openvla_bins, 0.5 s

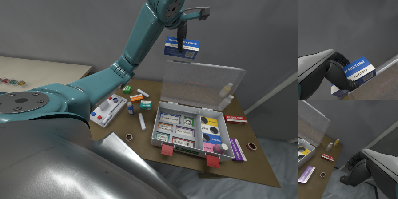R 581 97 239, -9 63 77, 39 -69 61, 31, tips 15 24 125, 21 70 125, 4 70 125. L 138 -237 420, 32 44 84, -24 89 -38, 55, tips 15 -10 124, 21 -79 125, 4 -80 125. Base. Camera 592, 0 -64 -77

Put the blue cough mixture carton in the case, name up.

128 128 128 128 128 128 82 128 128 128 128 128 128 128 128 128 125 222 134 128 129 128 106 128 128 128 128 128 128 128 128 128 128 128 128
